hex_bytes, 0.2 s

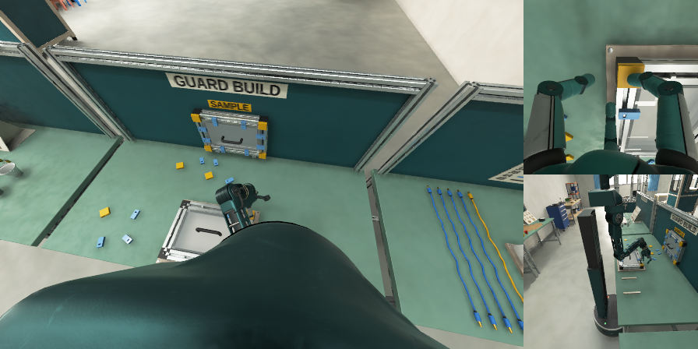R -67 765 304, 1 100 -1, -63 0 -78, 56, tips 0 -36 152, 32 19 151, -31 18 152. Base. Camera 842, 0 85 53, 100 0 0

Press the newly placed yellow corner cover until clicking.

7DB7F67697F88017E4B2F8008157FA7DF7EC7FD81A7F3800800800800
